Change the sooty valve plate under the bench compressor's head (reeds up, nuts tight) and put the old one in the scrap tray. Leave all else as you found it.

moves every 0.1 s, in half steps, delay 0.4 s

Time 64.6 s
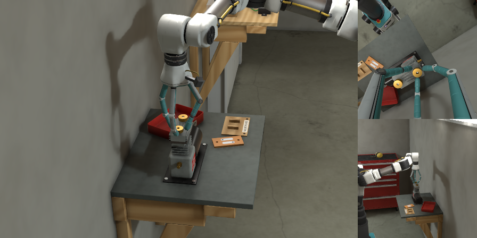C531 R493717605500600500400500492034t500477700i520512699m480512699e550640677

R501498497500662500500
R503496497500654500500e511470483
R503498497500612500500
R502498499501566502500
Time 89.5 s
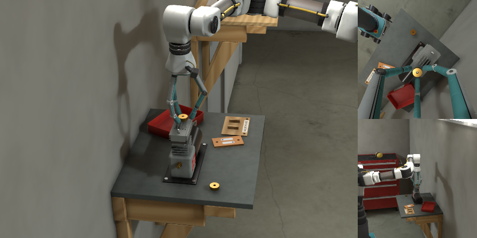C531 R495717623500600500403500525035t500476700i521512700m479512699e552653695

R503498497498654501500e504482500
R501498497500614500500
R501498497500566500500
hold
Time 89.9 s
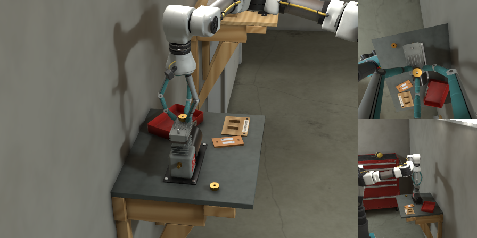C531 R496717623500600500455500589035t500476700i521512700m479512699e552650695

hold
hold
hold
R504498499500498500500t500503500i497498500m502499501
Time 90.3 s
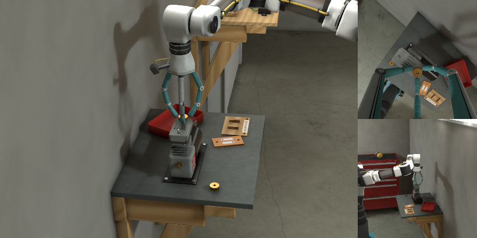C531 R495717623500600500503500600035t500476700i521512700m479512699e553648695

R502498499500494500500t500505500i495497500m504498501
R502500499500490500500t500505500i495497500m504498500
R502500499501480502500t500502499i497499499m503498499
R504500499501442502500t500506498i492496497m508496497
R504500499500400500500t500510497i488493496m512493496
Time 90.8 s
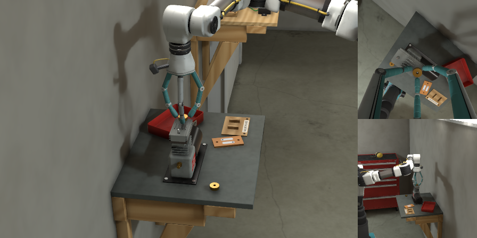C531 R495717623500600500503500600031t500478700i519511700m480511700e553648695

R504500499502364499500m512494496e496520501
R501498497502348499500i490493496
R501498497500342500500t500509497i489492495m512496496
R501498497500340500500e496522501
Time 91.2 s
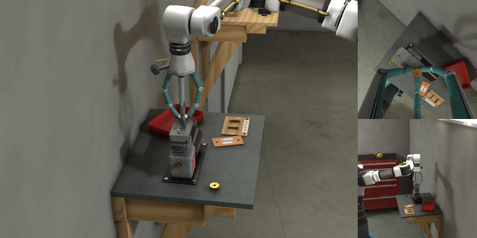C531 R495718623499600500487500599022t500482699i514509699m484508699e553649695

R502498499500338500500t500510497m513496496
R502498499500338500500e499514503
R502498499500338500500
R501498497502340499500
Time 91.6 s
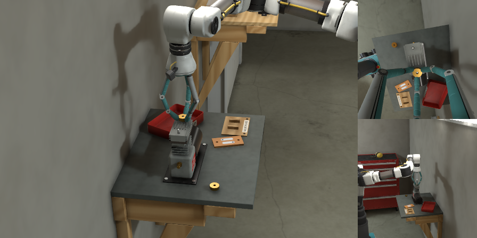C531 R496718623500600500420500560021t500483699i514509699m485508699e552652695

R501498497502340499500
R501498497500340500500t500507498i490492496m510496497e497514499
R501498497500338500500t500506498i491493497m508497497
R502498499500338500500
